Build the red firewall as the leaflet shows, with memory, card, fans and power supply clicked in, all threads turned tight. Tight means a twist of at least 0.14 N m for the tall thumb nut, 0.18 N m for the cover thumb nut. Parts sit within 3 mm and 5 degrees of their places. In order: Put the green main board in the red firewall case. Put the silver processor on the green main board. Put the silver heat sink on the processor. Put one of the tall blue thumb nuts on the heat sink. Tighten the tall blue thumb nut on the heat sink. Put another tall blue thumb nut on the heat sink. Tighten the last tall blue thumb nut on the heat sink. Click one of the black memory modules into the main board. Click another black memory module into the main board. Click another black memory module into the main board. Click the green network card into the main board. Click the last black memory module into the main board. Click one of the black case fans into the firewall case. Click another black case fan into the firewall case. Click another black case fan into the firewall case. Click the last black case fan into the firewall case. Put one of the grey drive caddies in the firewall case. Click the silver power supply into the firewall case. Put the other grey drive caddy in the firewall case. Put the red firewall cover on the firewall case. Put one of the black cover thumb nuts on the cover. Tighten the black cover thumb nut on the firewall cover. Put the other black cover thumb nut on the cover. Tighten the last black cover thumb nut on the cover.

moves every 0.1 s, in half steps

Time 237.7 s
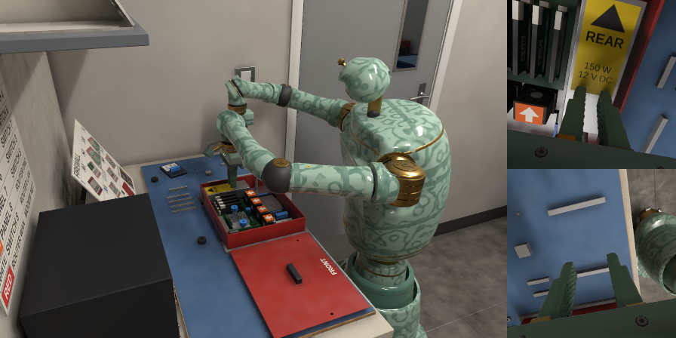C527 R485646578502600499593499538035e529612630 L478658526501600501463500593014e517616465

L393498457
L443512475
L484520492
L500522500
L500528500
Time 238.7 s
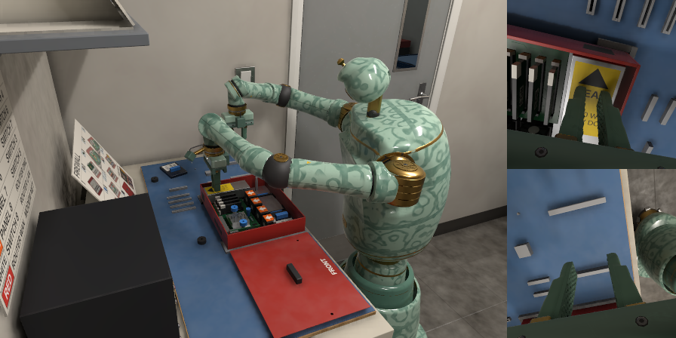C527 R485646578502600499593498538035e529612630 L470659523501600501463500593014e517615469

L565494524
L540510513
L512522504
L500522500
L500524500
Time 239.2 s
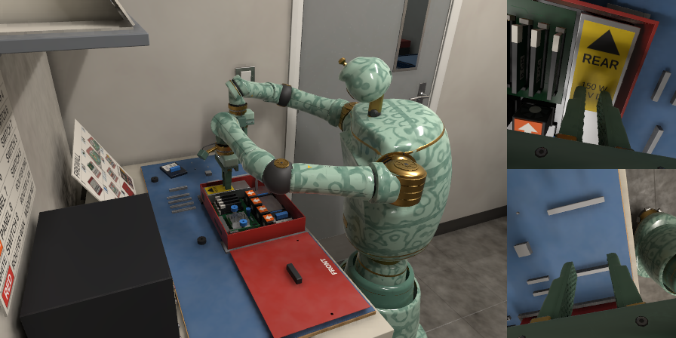C527 R486645578502600499593499538035e530611630 L477660525500600501463499593014e517617466

hold
hold
L500530500
L500536500
L500536500
L500536500
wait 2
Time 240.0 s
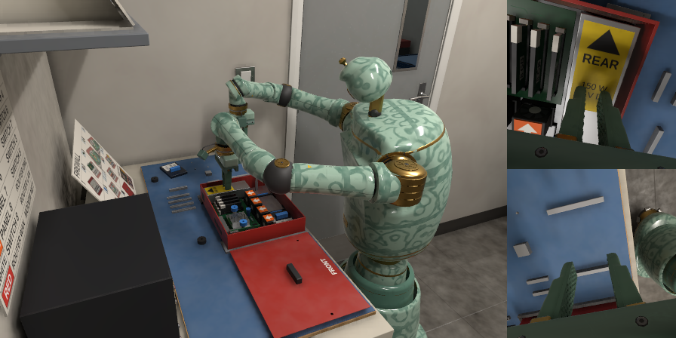C527 R486645578502600499593499538035e529612630 L477660525500600501463499593014e517617466

L500530500
L500524500
L500522500
hold
hold
L500512500
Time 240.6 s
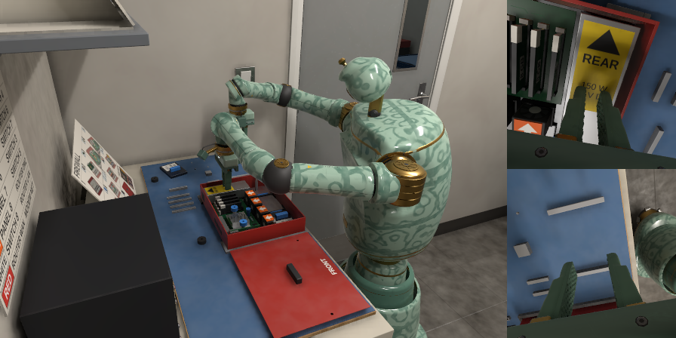C527 R486645578502600499593499538035e529612630 L477660525500600501463499593014e517617466

L500502500
L500488500
L500472500
L506454492
L513446478
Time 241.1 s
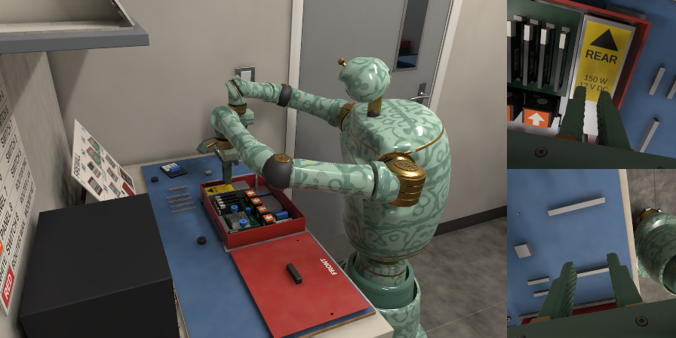C527 R485645578502600499593499538035e530611630 L478653524501600501463499593014e517613465

L523454451
L536470423
L544484405
L547492401e519510394
L549496401e527512399
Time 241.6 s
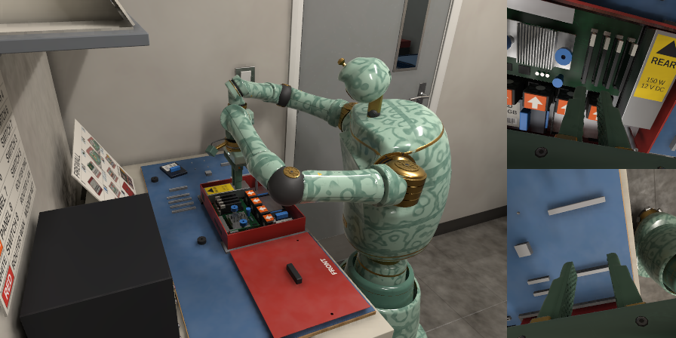C527 R485645578502600499593499538035e529612630 L488647502500600501463499593014e520611443

L549498399e535508401
L549496397e543504403
L549496399e548506407
L549496399
L549496399
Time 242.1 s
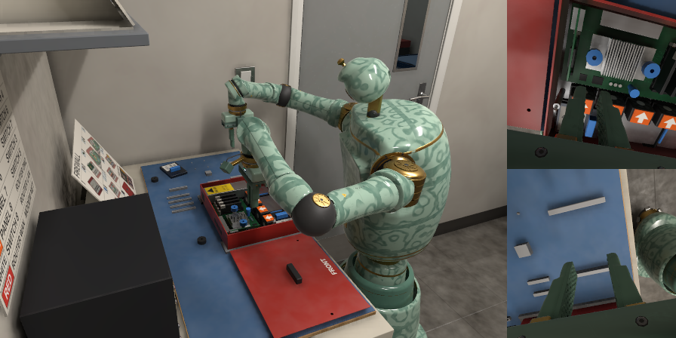C527 R485646578502600499593499538035e529612630 L501646475500600501463499593014e532613416

R502498500500500502500 L551496399
L549496399498500498500
L547496403
L544496409
L536498429
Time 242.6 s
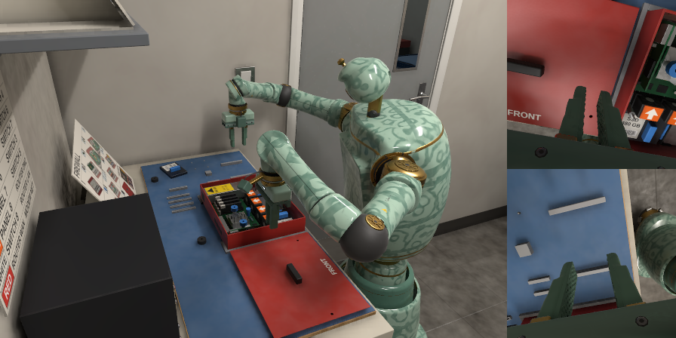C527 R485645578501600499593499538035e530612631 L513645450500600501463499593014e553612397

L523498453
L511498476
hold
R500500500
hold
L502500500 B500500501
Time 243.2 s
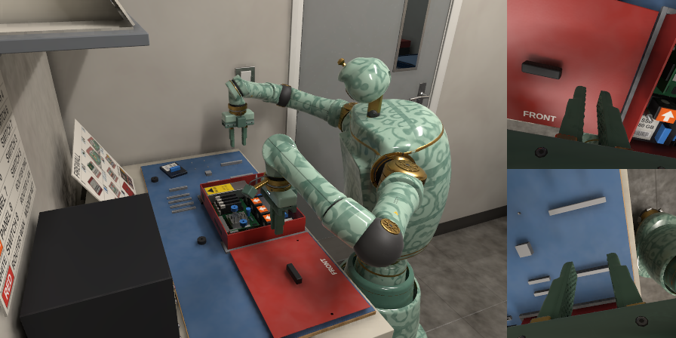C527 R485645578501600499593499538035e530612631 L515645446501600500463500593014e559612393

B503501509
B507502525
B511502542
B514503554
B517504563
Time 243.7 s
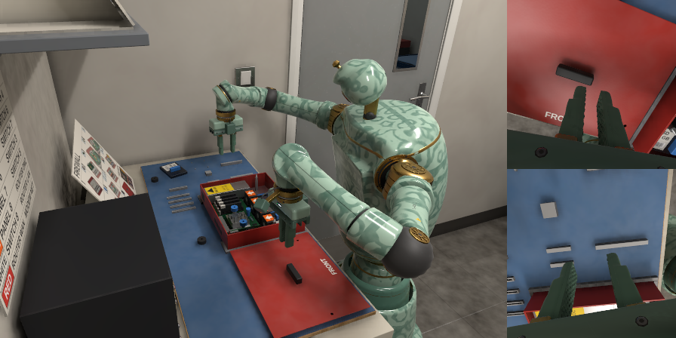C527 R474645558501600499587499550035e514612619 L521645431501600500450500587014e570612386

B518505566
B517505563
B514504555
B511503543
B507502526
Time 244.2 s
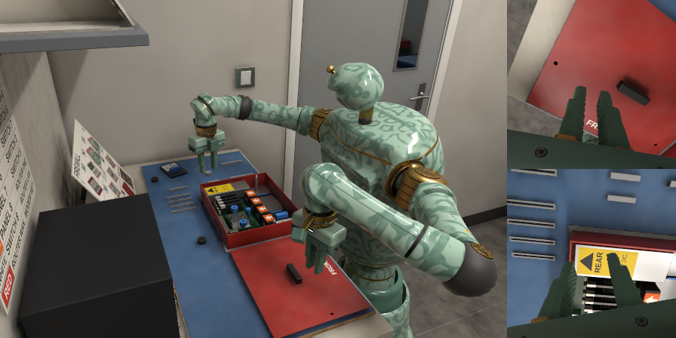C527 R463645525502600500575499566035e488612591 L535645410500600501434500575014e593612376

hold
hold
hold
hold
hold
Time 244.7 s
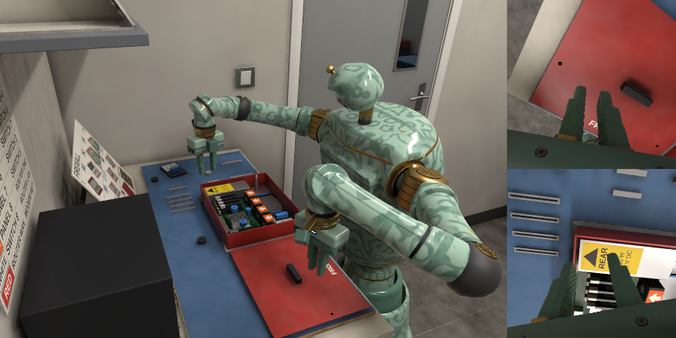C527 R463645524502600499574499567035e486612589 L535645410500600500434500575014e595612375

R490500514500514500497
R477502531500530500500
R459506553500552500500
R444508571500570500500
R438510580500580500500
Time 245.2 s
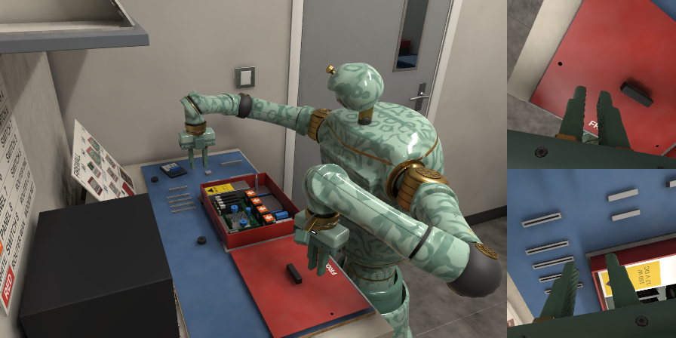C527 R452647536502600499596498529032e488611594 L535645410500600500434500575014e595612375

R434512584500584500500
R434510584500584502500
R434510584502586502500
R434510584502586500500
R434512582500584500500
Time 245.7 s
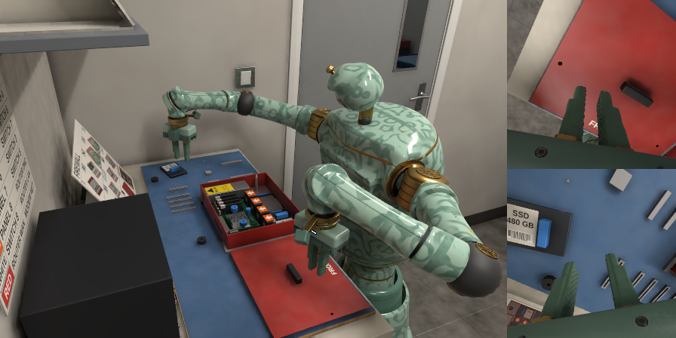C527 R434650559502600498587497451032e491610600 L535645410500600500434500575014e595612375

R438520576500576502500
R448530565502564502500
R469536539502540502500
R488534516500516502500
R498520502500504502500
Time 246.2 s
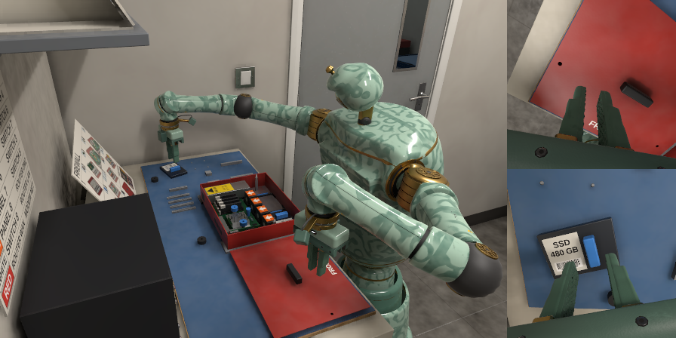C527 R424659571501600498560498420032e490613598 L535645410500600500434500575014e595612375

hold
R502500500
hold
R502500500
R502510498
R502522500500498500500
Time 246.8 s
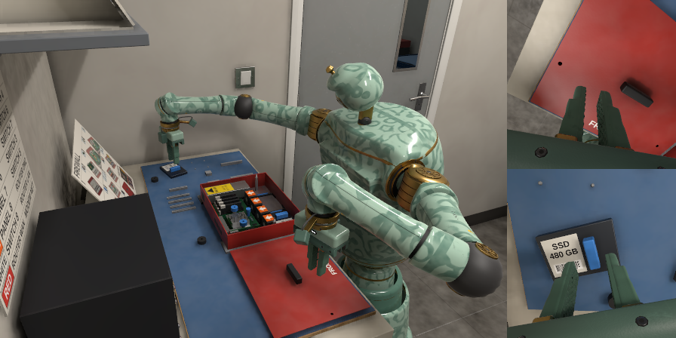C527 R424660570501600498560498420032e490614599 L535645410500600500434500575014e595612375

R502534500
R502538500
R502528500
R502518500
hold
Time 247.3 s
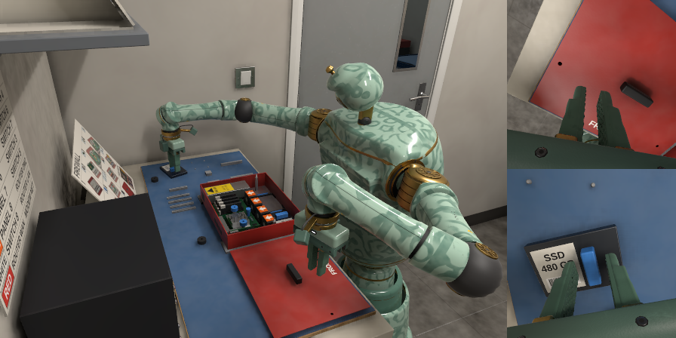C527 R424668570501600498561498421032e490618600 L535645410500600500434500575014e595612375

hold
hold
R500500500500500500468
hold
hold
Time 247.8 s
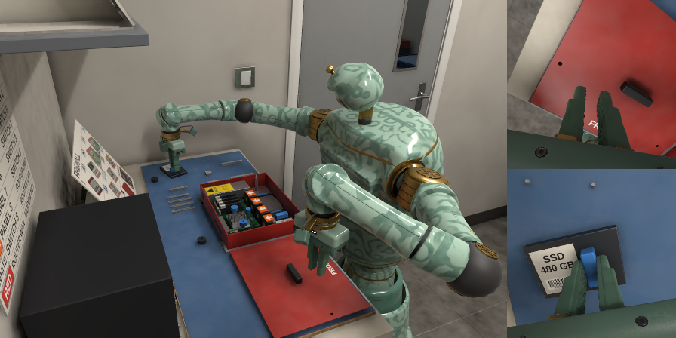C527 R424668570501600498561498421013e490618600 L535645410500600500434500575014e595612375

hold
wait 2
R502486500
R504470500500498500500
R514450492500488500500
R530440483500472500500
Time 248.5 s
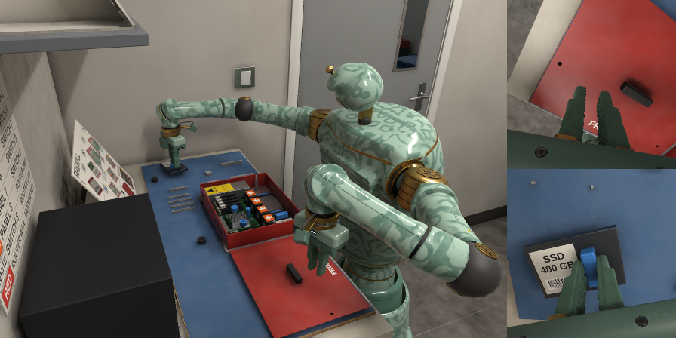C527 R425663570501600498564498423013e491615600 L535645410501600500434500575014e595612375

R557448467500448500500
R579466454500426500500
R589478446500416498500
R593484446500412498500
R593488444500412498500
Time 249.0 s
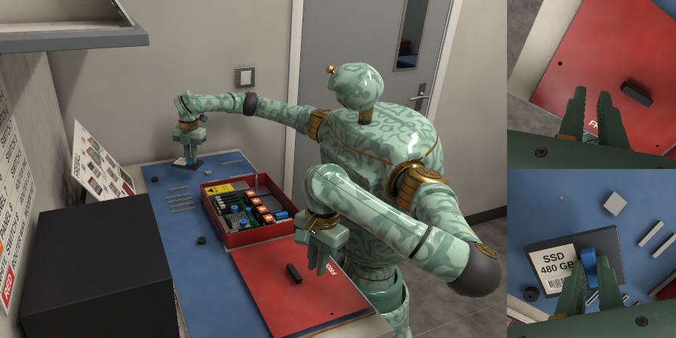C527 R446654558500600499598499478013e495614608 L535645410501600500434500575014e595612375

R595488444500412498500
R593488444500412498500
R593488444500412498500
R593488444500412498500
R595488444500412498500
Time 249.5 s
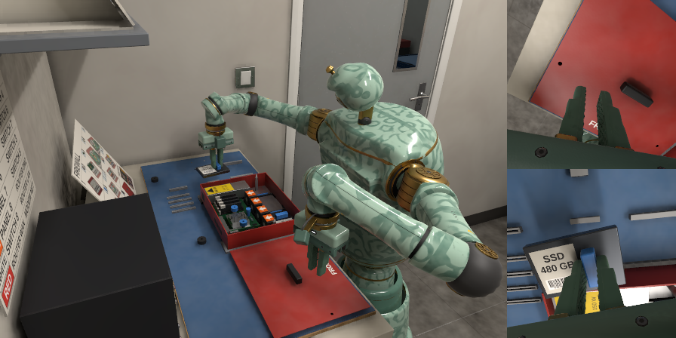C527 R471651543501600500583500556013e495614608 L535645410501600500434500575014e594612375

R593488444500412498500
R593490444500412498500
R593490444500412498500
R593492444500412498500
R593504444500412498500e472500439
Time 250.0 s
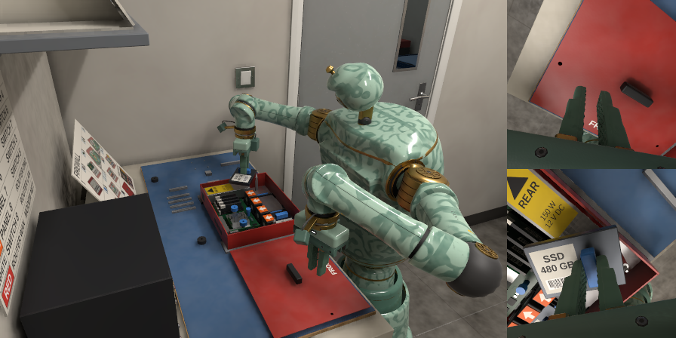C527 R495648529501600501516499599013e490613598 L535645410501600500434500575014e594612375

R589520448498416498500
R571542460498434498500
R553558471500454498500
R528556483500474498500
R512542492
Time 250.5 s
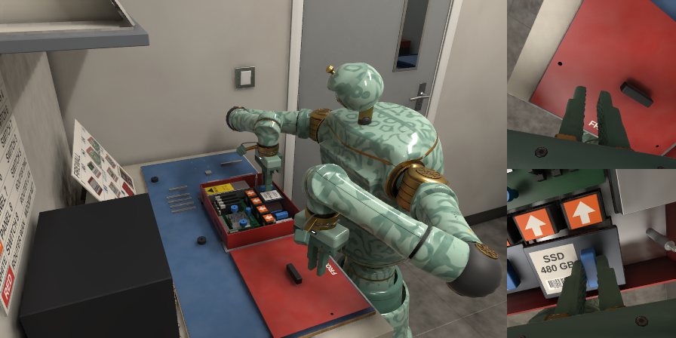C527 R512659520501600501464500593013e485622584 L535645410501600500434500575014e594612375

R504522500498498500500
hold
hold
hold
hold
R500506500
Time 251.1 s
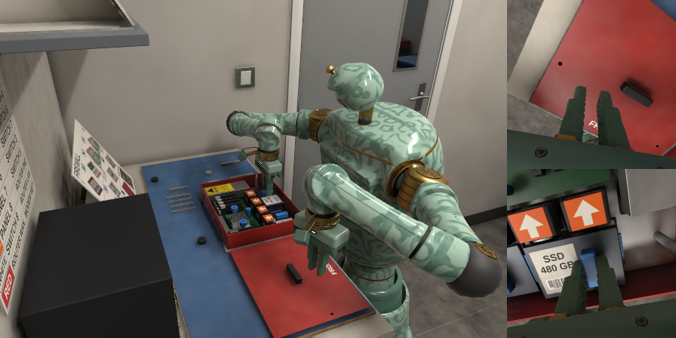C527 R512662520501600500463500593013e485625584 L535645410500600500434500575014e595612375

R500516500
R500518500
R500516500
R500512500498498500500
R502510500
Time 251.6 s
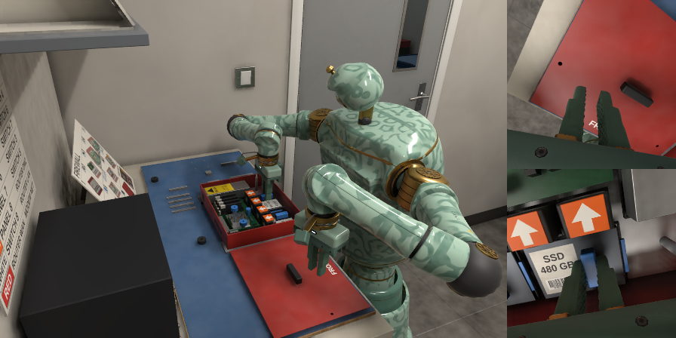C527 R512667520502600500462501593013e485629585 L535645410500600500434500575014e595612375

R500506500500500500500
hold
hold
hold
R500502502500500500511 L498500506500516500518
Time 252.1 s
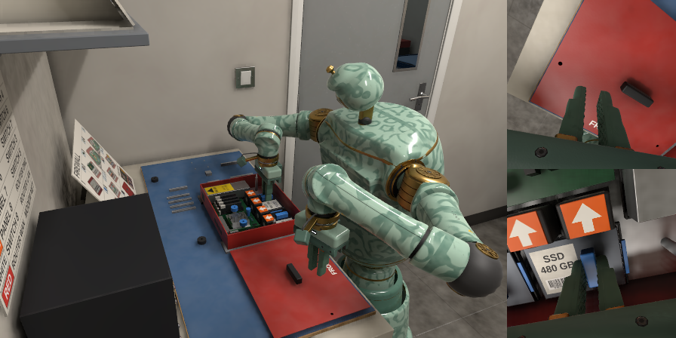C527 R512667520501600500462501593016e485629585 L535645410500600500435500576014e595612375

R500500502 L494502514500534500500
R502484500 L489506522500558500500
R498462502 L487508528500580500500
R484440518 L485510532500592500500
R467428535e511452544 L485510534500594500500
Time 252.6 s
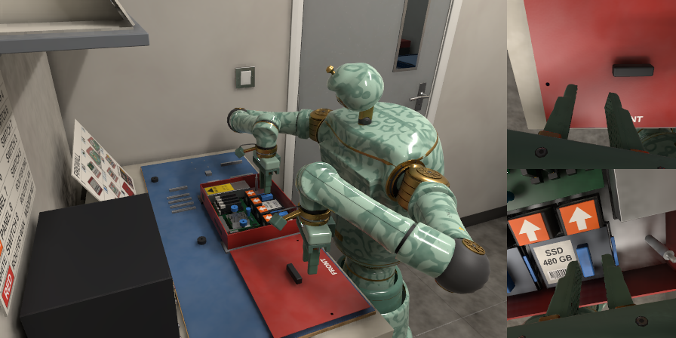C527 R509658522501600500462501593024e485623587 L532647416501600500495500600032e589611376

R449438555e524458569 L485510536502596502500
R434456568e536466587 L483510536502596502500
R426468578e544476587 L483512536500596500500
R426478578e544486577 L483514534500594500500
R426482576 L487522532502588500500
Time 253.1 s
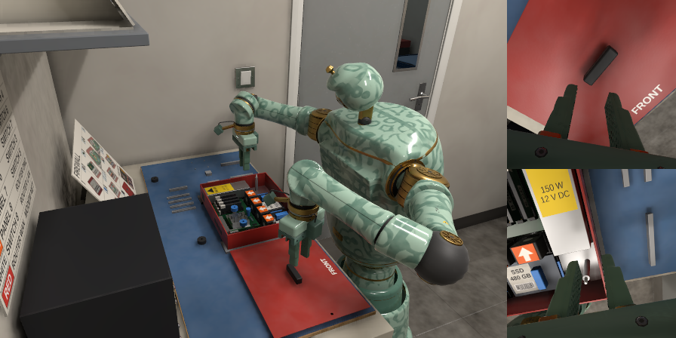C527 R491648541502600499462502593024e495615608 L527651426500600500575500566032e581609379

R430482572e537492549 L489528528502578500500
R447486557e527490533 L492532518500552500500
R465492539 L496532510500528500500
R483496520 L500522502
hold
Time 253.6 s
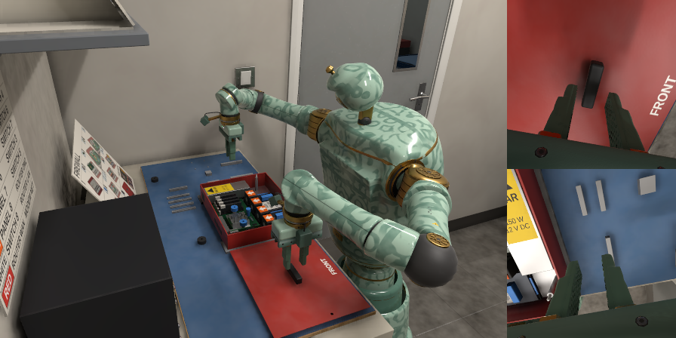C527 R480645551501600499462502593024e502614616 L525658429500600500593500537032e578611380

R500500500502502500500
hold
hold
L502510502500500502500
L502522502
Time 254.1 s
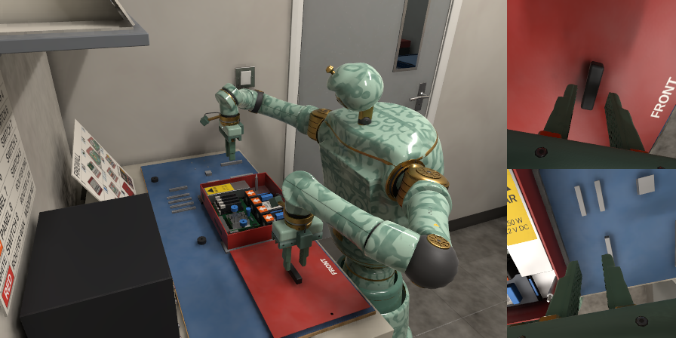C527 R480646551502600499463501593024e501614616 L526660429500600500593500537032e578612380

L502532500
L500536500
L500528500
L502518500
hold
